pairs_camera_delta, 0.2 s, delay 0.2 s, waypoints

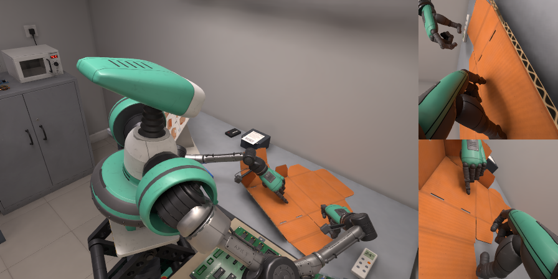R 436 318 1015, 4 69 72, -10 -71 69, 28, tips 16 18 107, 16 77 108, 6 44 74, -10 41 66, -22 39 60. L 292 237 1205, 37 56 74, -61 -45 65, 72, tips 15 12 123, 16 -106 123, 6 -44 74, -10 -40 66, -22 -39 59. Base. Camera 843, 5 -84 -54

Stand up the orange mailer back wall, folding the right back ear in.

R: position x=+22 y=+14 z=+74 rotation rx=-3.5 ry=+3.4 rz=-2.4 grip=+1 thumb thumb_x=+0 thumb_y=+0 thumb_z=+0 index index_x=+0 index_y=+0 index_z=+1 middle middle_x=+0 middle_y=+0 middle_z=+0 ring ring_x=+0 ring_y=+0 ring_z=+1 little little_x=+1 little_y=+0 little_z=+1 | L: position x=-2 y=+14 z=+8 rotation rx=-0.8 ry=-0.7 rz=+0.8 grip=-14 thumb thumb_x=+16 thumb_y=-10 thumb_z=+2 index index_x=+5 index_y=+1 index_z=+1 middle middle_x=+0 middle_y=+0 middle_z=-1 ring ring_x=+0 ring_y=+0 ring_z=+0 little little_x=+1 little_y=-1 little_z=+1 | base forward=+0 left=+0 turn_left=+0.0
